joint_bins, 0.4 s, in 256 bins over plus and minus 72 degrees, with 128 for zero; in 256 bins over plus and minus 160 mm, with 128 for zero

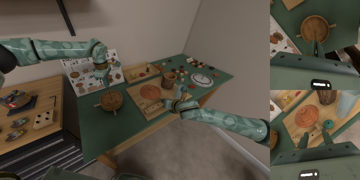R joints 70 42 -87 117 39 -75 -78, 537 -114 111, 73 22 -64, 19 -97 -11, 46. L joints 113 43 -113 90 -106 94 -72, 530 261 193, 0 0 -100, -100 -5 0, 8. Torso joints 334. Base. Camera 149 15 554, 71 13 -70, 18 -98 0

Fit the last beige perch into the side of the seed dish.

128 127 125 125 124 129 122 106 130 128 125 128 130 125 76 0 128 128 128 128
